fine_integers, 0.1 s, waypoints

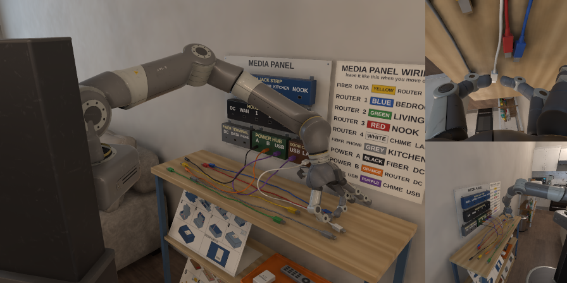R 361 -604 30, -21 -27 -94, 70 -71 5, 16, tips 0 -21 158, 30 125 157, 0 18 160, -30 125 157. Base. Camera -561 -465 582, 92 23 -33, 23 -97 -3
36061,-60395,3023,27168,10929,-4516,1578,0,-2087,15794,3034,12483,15679,0,1821,16031,-3034,12462,15706,0,0,0

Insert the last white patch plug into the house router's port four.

35751,-60575,1203,26965,11267,-4468,1563,0,-2075,15786,3034,12499,15627,0,1811,16038,-3034,12486,15726,1,-2,1
